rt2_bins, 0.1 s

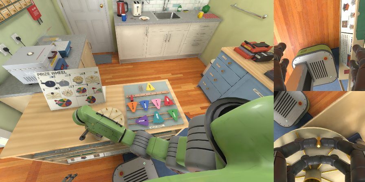R 389 165 895, 0 1 -100, 70 72 1, 3, tips 19 -10 130, 18 9 130, -18 6 129, -18 -5 129. L 164 427 685, 0 0 -100, 95 -30 0, 126, tips 18 74 147, 18 -74 147, -18 -74 147, -18 74 147. Base. Head -20 52. Camera 101 11 1613, 58 -23 -79, -34 -94 2

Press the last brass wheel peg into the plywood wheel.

0 128 128 129 128 128 128 255 128 125 130 128 133 131 128 132 131 128 124 131 128 128 128 128 128 128 0 128 128 128 128 128 128 128 128 128 128 128 128 128 128 128 128 128
